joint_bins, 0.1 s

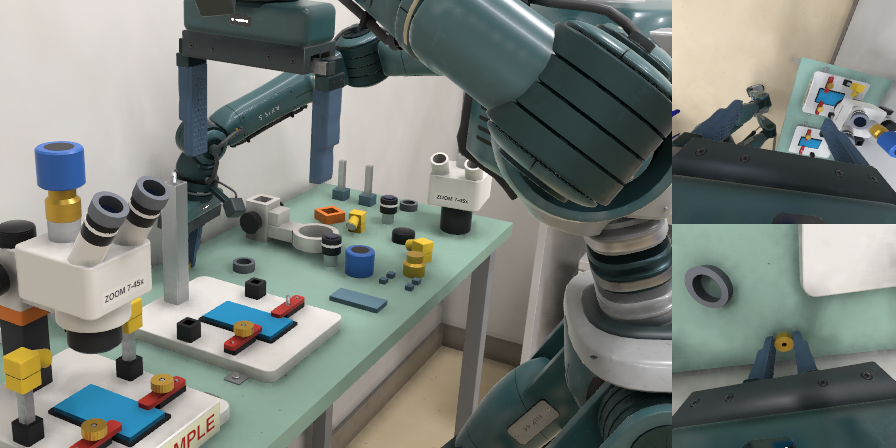R joints 82 29 -107 71 -100 63 -118, 578 -195 -2, 17 -5 -98, 25 97 0, 25. L joints 151 76 -118 113 -65 112 -71, 329 366 351, 1 0 -100, 94 -35 1, 110. Torso joints 363. Base. Camera 175 1018 541, 12 -93 -35, -99 -15 4

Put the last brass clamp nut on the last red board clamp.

130 129 129 132 128 130 128 0 128 128 128 128 128 128 128 255 128 128 128 128
